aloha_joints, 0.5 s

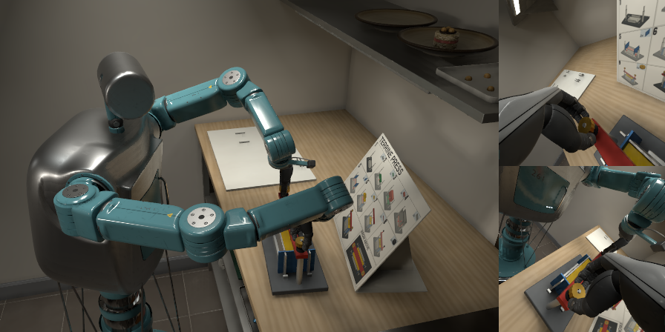R joints 100 18 -81 47 122 -94 -82, 563 -110 161, 0 0 -100, -43 90 0, 26, tips 15 25 125, 24 66 125, 7 66 125. L joints 123 9 -116 82 103 -107 155, 507 135 159, 0 0 -100, 2 -100 0, 27, tips 15 -24 124, 23 -66 125, 7 -66 125. Torso joints 288. Base. Camera 545 -1025 893, -11 86 -50, 99 12 0
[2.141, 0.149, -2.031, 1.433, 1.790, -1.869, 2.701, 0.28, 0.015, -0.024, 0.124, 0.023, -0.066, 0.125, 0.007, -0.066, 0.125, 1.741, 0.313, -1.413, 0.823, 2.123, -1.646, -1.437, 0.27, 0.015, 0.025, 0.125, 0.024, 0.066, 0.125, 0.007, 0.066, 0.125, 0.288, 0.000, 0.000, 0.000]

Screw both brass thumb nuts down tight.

[2.140, 0.149, -2.030, 1.432, 1.788, -1.868, 2.698, 0.11, 0.016, -0.039, 0.121, 0.023, -0.060, 0.123, 0.006, -0.058, 0.123, 1.743, 0.307, -1.415, 0.810, 2.120, -1.648, -1.442, 0.11, 0.015, 0.035, 0.122, 0.023, 0.062, 0.124, 0.006, 0.061, 0.123, 0.288, 0.000, 0.000, 0.000]
